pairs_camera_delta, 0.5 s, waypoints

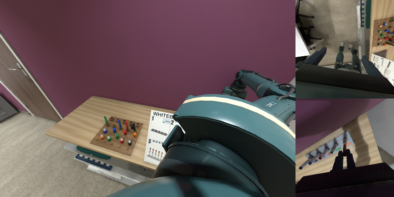R 528 45 662, -1 80 59, 85 32 -42, 12. L -372 131 128, 0 81 59, 61 -46 64, 110. Base. Head -52 36. Camera 624, 0 -81 -59

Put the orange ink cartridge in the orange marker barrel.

R: position x=+0 y=+49 z=+35 rotation rx=+0.0 ry=+0.4 rz=-0.1 grip=-4 | L: position x=+0 y=+0 z=+0 | base forward=+0 left=+0 turn_left=+0.0
